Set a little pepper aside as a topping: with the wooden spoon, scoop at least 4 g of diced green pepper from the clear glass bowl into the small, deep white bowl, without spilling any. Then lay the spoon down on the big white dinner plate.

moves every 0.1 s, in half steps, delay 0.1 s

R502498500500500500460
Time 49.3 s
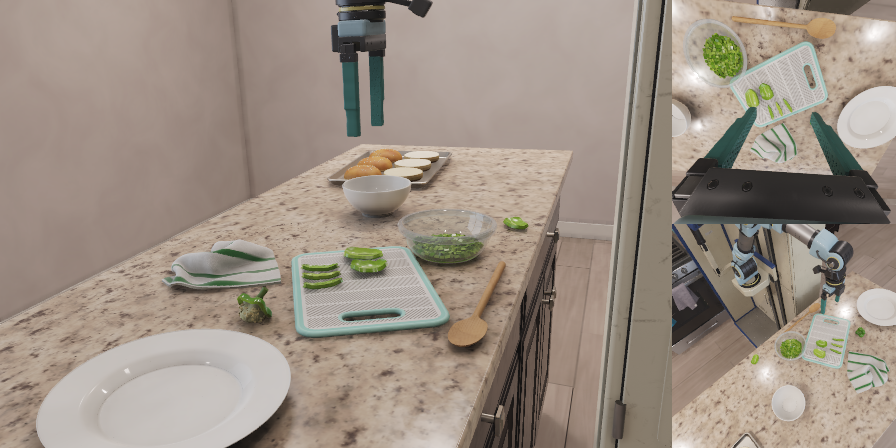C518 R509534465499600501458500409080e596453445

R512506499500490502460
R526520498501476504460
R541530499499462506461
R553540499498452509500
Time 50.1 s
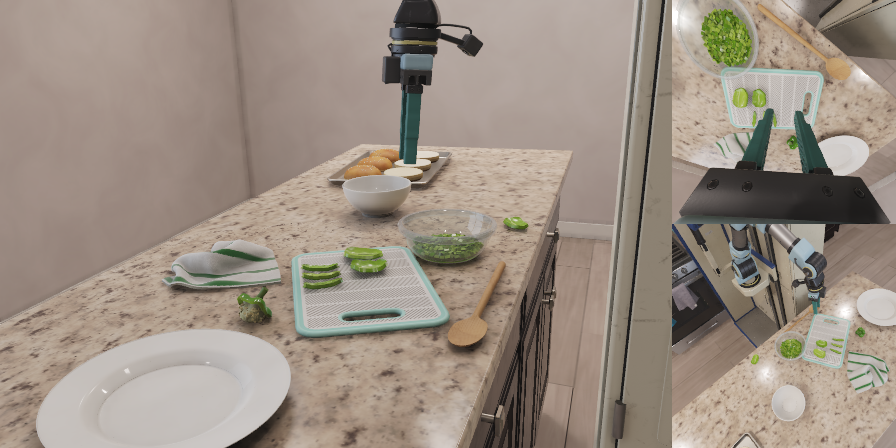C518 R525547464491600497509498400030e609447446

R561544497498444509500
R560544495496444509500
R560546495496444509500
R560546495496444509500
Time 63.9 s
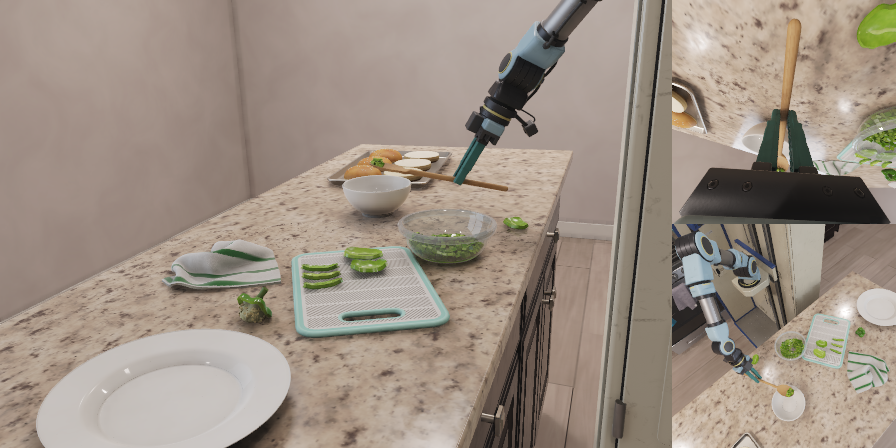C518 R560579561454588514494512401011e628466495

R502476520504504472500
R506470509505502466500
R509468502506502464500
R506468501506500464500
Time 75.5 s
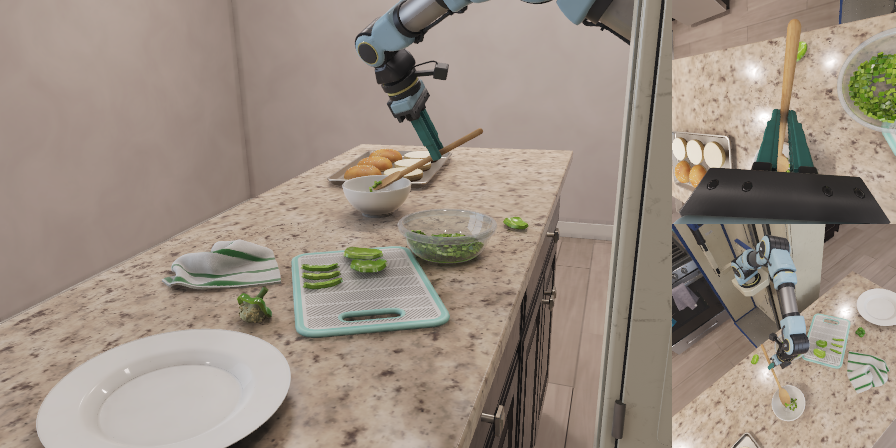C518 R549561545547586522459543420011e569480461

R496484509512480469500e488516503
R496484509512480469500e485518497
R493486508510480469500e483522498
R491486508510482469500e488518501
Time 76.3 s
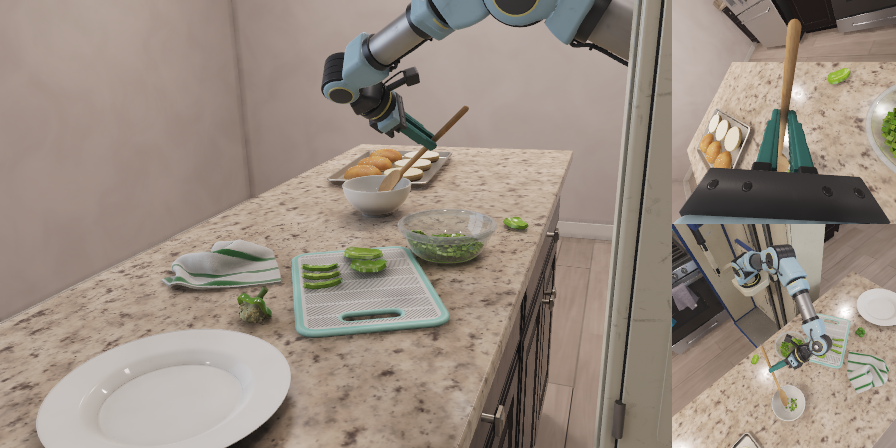C518 R546556549568555548504563422011e564488461

R502498500500500500500
hold
R502498500500502502500
R507498492498506511500
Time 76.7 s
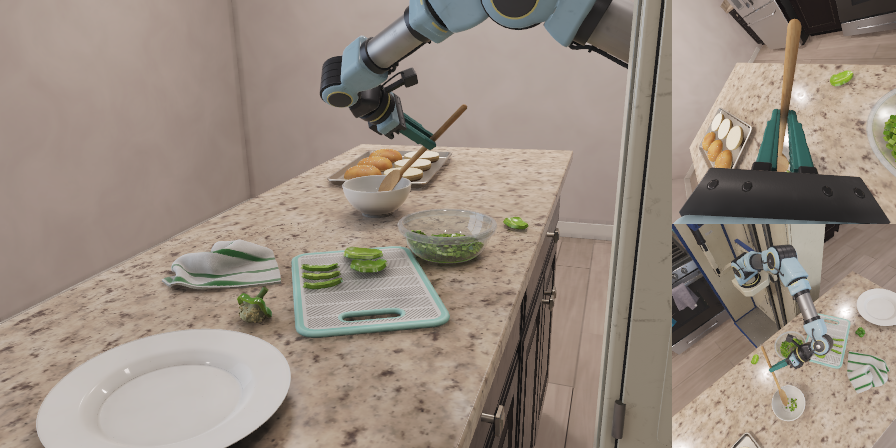C518 R546555548569554549506563423011e563488461

R513496485494512522500
R518494480492518528500
R516494478492520530500
R515494476493520532500
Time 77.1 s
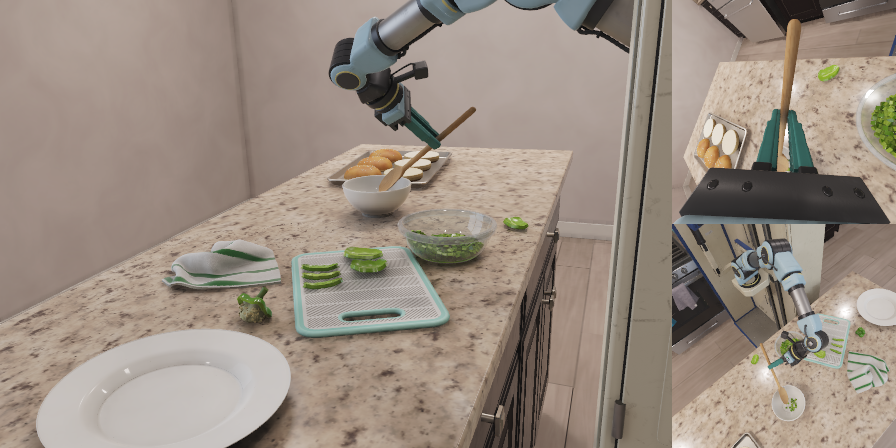C518 R549555545563566540488559420011e568482461

R515494476491520533500
R515494474491518533500
R510494471491518533500
R502496461491514533500
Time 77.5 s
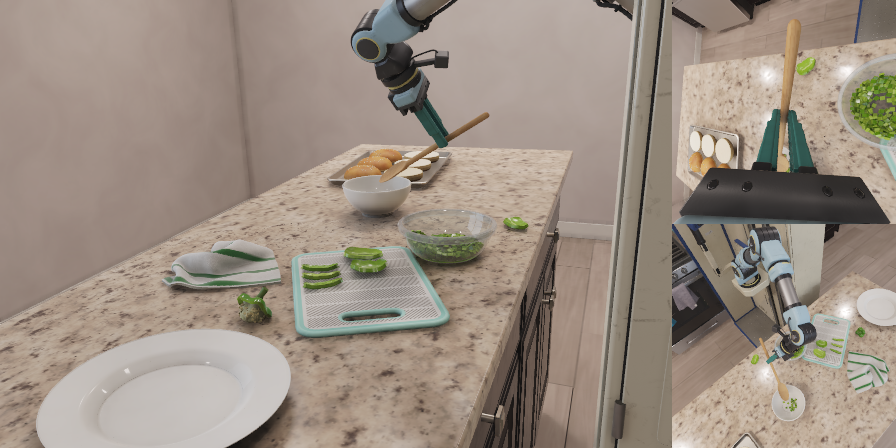C518 R551554540550582527464548420011e577472462

R491500449488506531500
R468504429491492524500
R451510416492482518500
R441516408492474512500
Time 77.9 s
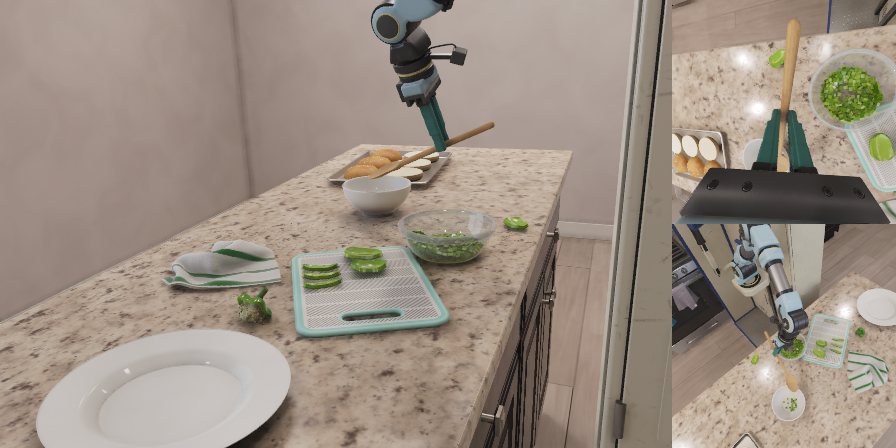C518 R547555527532592521456534417011e586462458

R441516408494472510500
R439516407494472510500e512484479
R439514407492472512500e514488487
R439514409492472510500e511492494
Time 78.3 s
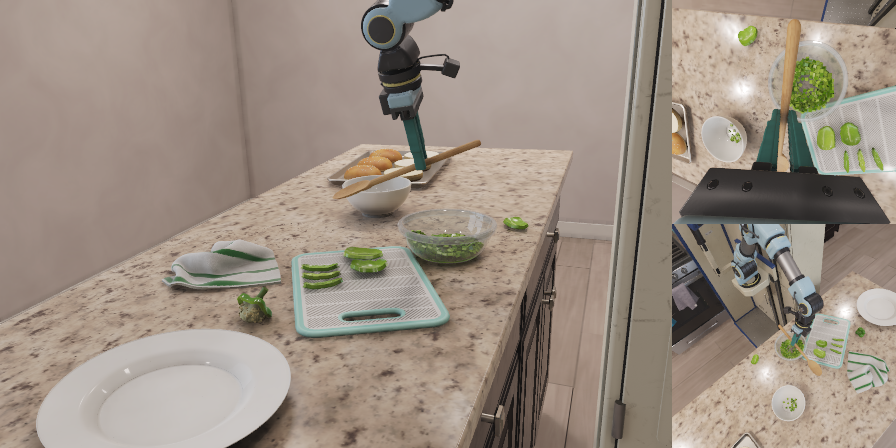C518 R534559507521595522471527408011e589458452

R439514407492472510500e502496491
R439514409492472510500e497498488
R439516407492472510500e495502495
R441516406492472510500e489506498
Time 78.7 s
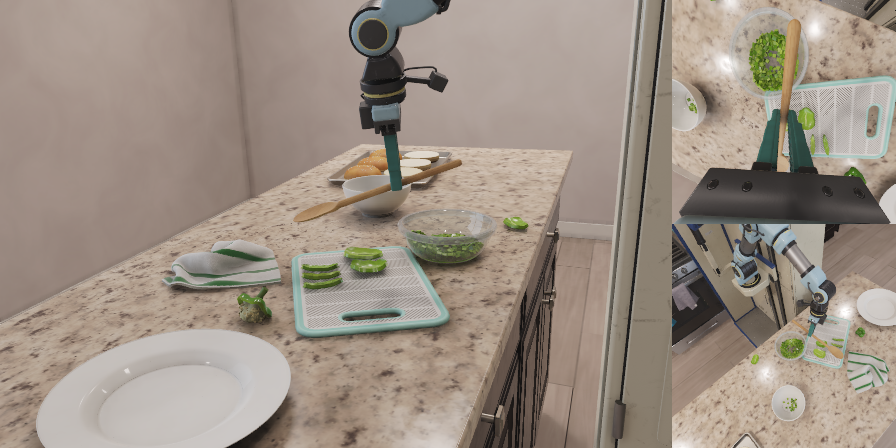C518 R520562487510598519490520403011e589457449

R441514406490472510500
R438514405490472508500e481512496
R439516407491472508500e476518503
R441516406491472508500
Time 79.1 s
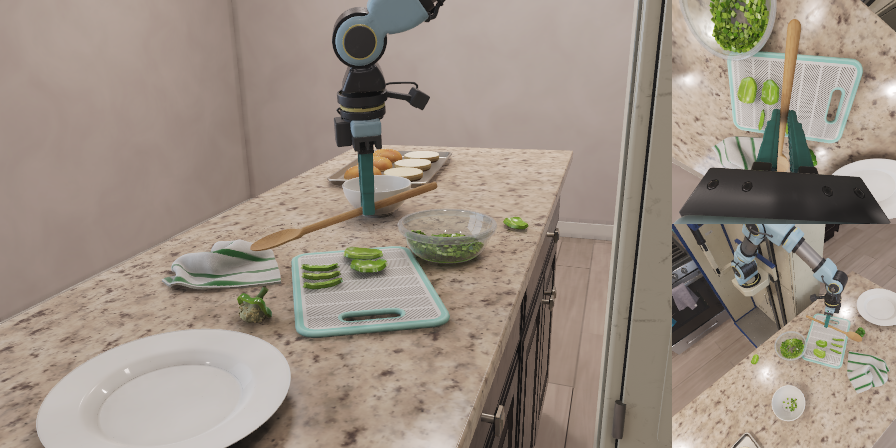C518 R507566467500599514510514401011e586459448

R440514404490472508500e472524502
R440514404489470506500e469528509
R441514406489470506500
R443514406490472508500e462536502
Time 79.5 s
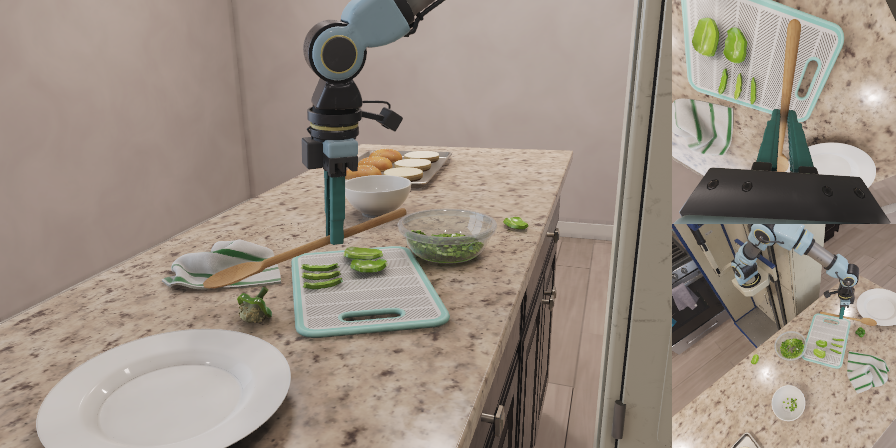C518 R494569446494600506531508405011e579465449

R443516406487472507500e459542507
R443518408487474507500e455548502
R446522409489474506500e453554502
R455536424493480506500e455556500
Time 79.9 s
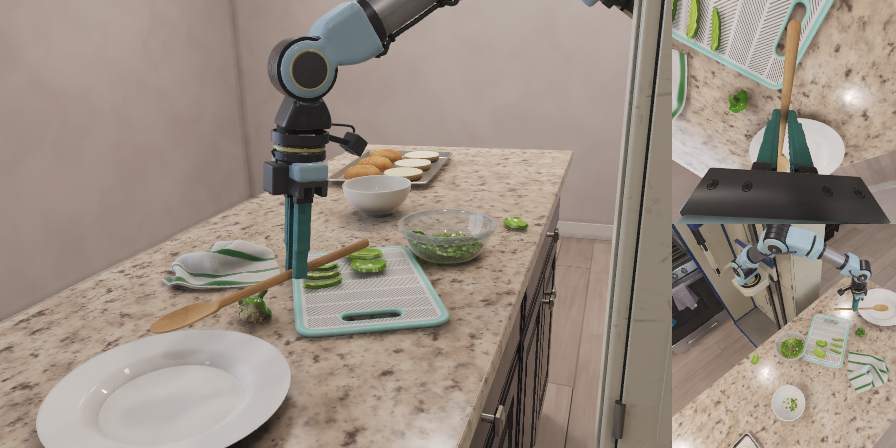C518 R482574425489599496549502413011e570474449

R465550444495486503500e457558501
R477558460497492503500e464554504
R484556475e472544502
R493544485e481534506
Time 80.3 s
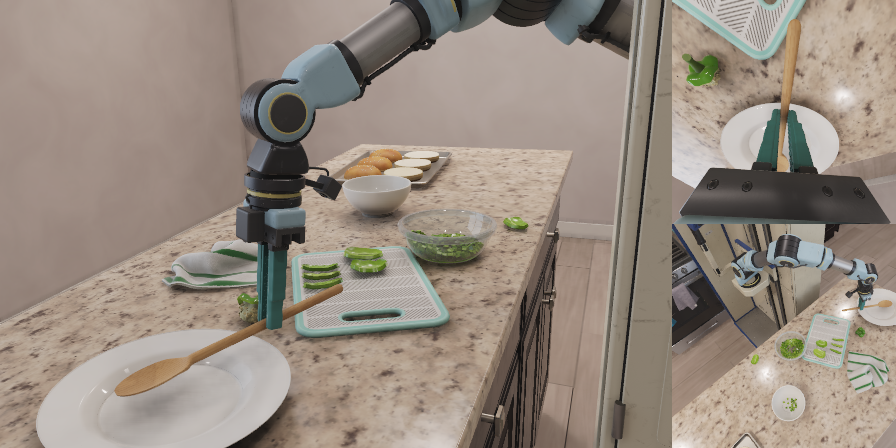C518 R475585414488599492557500418011e561486449

R499530494e488526513
R500514500
hold
R502498502
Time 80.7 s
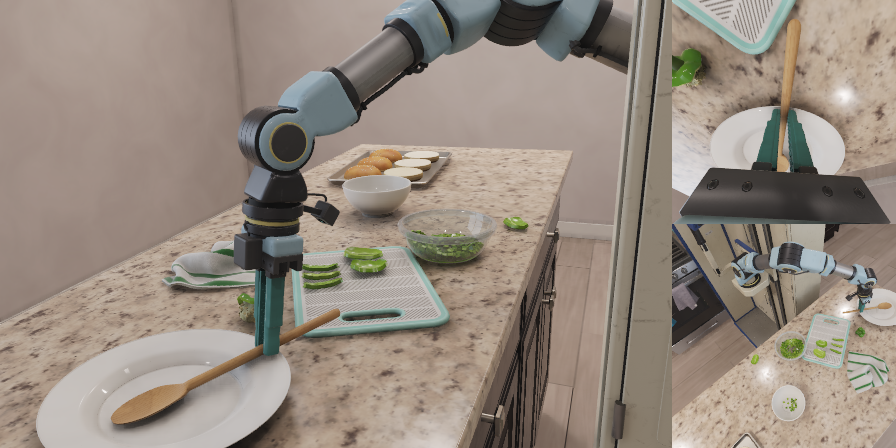C518 R473591413487599492557500418011e558492450

hold
R502498502500500500540
R502496500500500500540
R502494500500500500540
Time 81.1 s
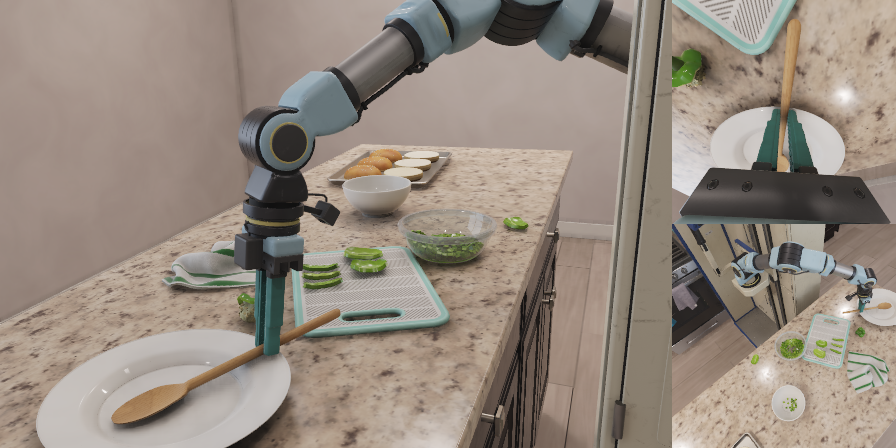C518 R474591413487599492557500418015e558492451

R502486502500500500540
R505474503500500500540
R511454506500500500540
R520440506500500500534
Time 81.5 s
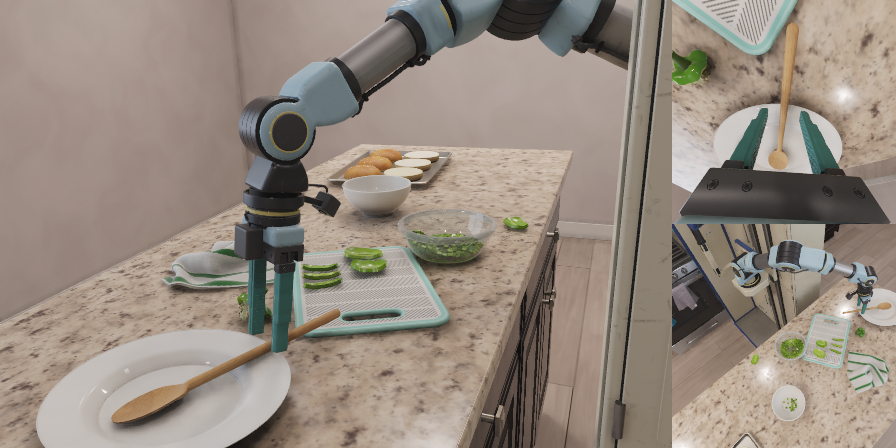C518 R474587413487599492557500418051e559490451

R536430505
R551430501
R560434503
R558442502
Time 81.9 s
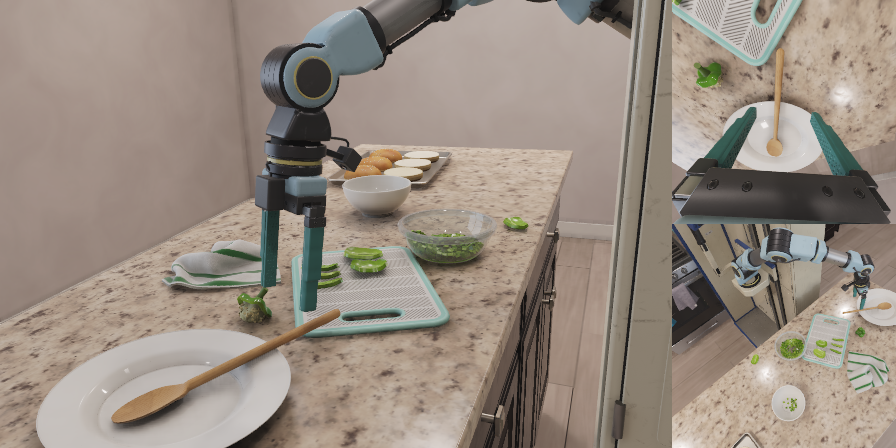C518 R483573414487599492557501418080e567479452

R546458502
R531472501
R514486499
hold
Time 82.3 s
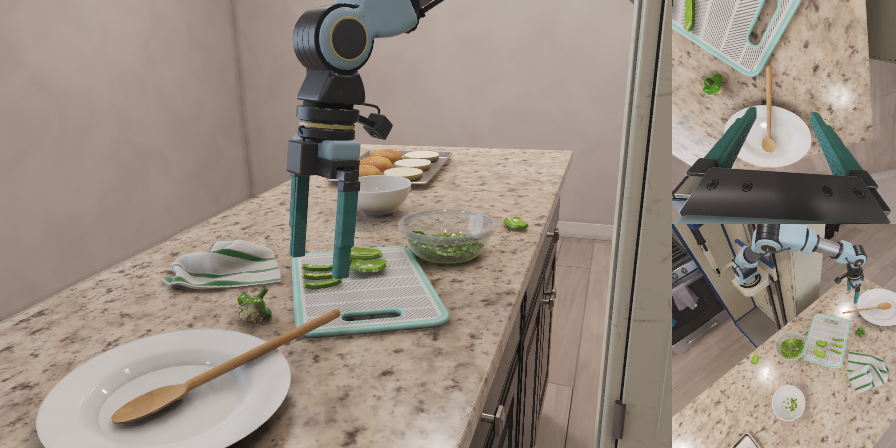C518 R491564414487599492557501418080e576470454

hold
R502498502
hold
hold
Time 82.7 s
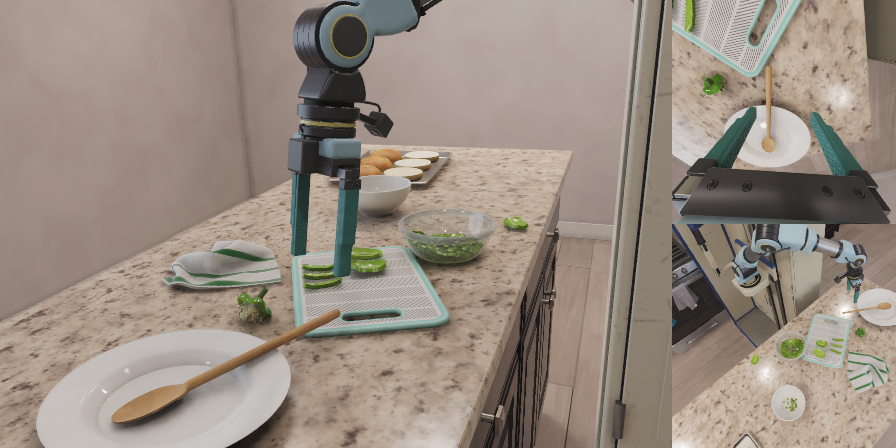C518 R491564414487599492557500418080e576469454

hold
hold
hold
hold
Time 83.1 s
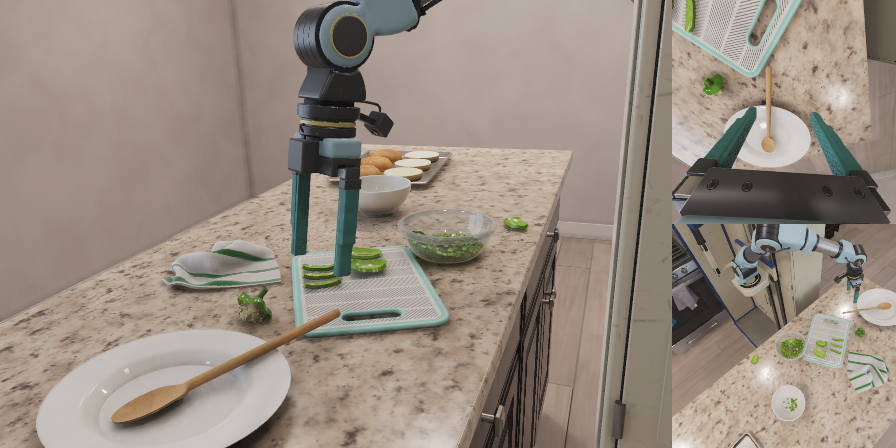C518 R491564414487599492557500418080e576469454

hold
hold
hold
hold
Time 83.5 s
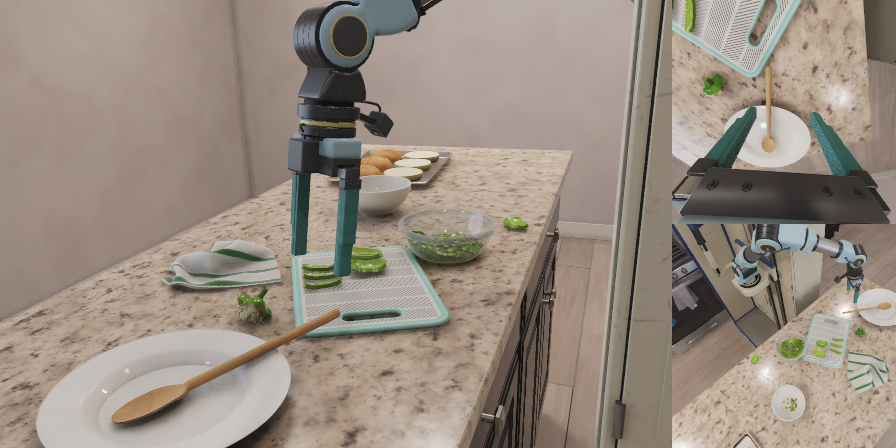C518 R491564414487599492557500418080e576469454

done
